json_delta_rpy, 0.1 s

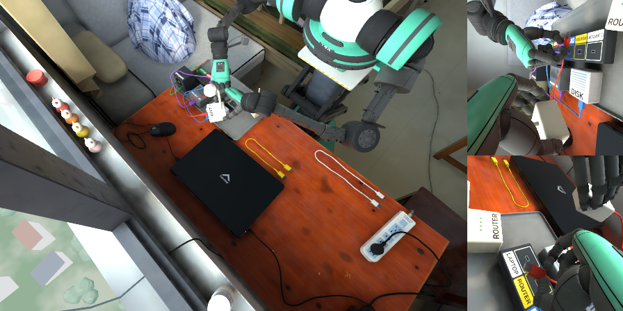R 412 -228 71, -4 15 -99, 74 66 7, 4, tips 17 33 107, 19 59 108, 7 45 63, -10 43 56, -22 42 50. L 525 -128 147, 54 -39 -74, 54 84 -5, 55, tips 15 -13 124, 21 -83 125, 4 -83 125, -13 -79 121, -27 -78 109. Base. Camera 838 285 878, -26 -32 -91, -72 69 -3

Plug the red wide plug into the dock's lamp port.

{"right": {"position": {"x": -0.2, "y": 5.7, "z": -6.0}, "rotation": {"roll": 1.3, "pitch": 2.3, "yaw": -1.3}, "grip": 0.00}, "left": {"position": {"x": 0.0, "y": 0.3, "z": 0.4}, "grip": 0.42}}
